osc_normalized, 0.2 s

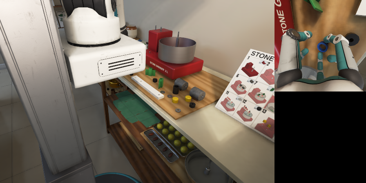R 466 440 872, 38 -9 -92, -60 73 -32, 56, tips 0 -49 147, 28 -9 148, 16 22 108, -19 26 147, -46 -15 146. Base. Camera -96 -476 1347, 45 72 -53, 85 -53 0

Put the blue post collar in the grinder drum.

[0.000, 0.000, 0.000, 0.000, 0.000, 0.000, 0.35, 0.000, 0.000, 0.000, -0.017, 0.007, 0.004, 0.000, 0.000, 0.000, 0.013, -0.016, 0.003, 0.000, 0.000, 0.000, 0.000, 0.000, 0.000]
